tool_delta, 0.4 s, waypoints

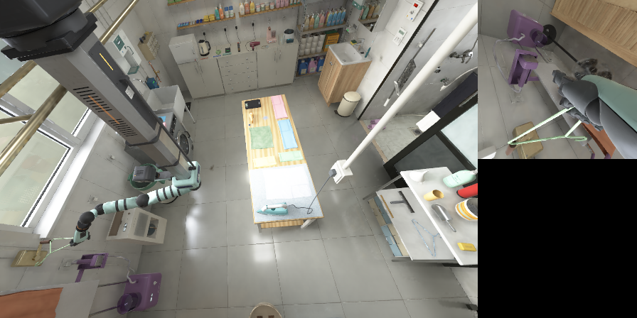R -1274 1067 135, -97 22 -9, 21 62 -76, 0, tips 59 98 79, 23 56 72, 5 53 76, -12 52 75, -29 49 70. Base. Camera 2382, -12 84 52, 99 14 0

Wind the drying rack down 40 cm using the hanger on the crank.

R521495513498499491500t499500500i500499500m500500500r500499500l500500500 B500500500
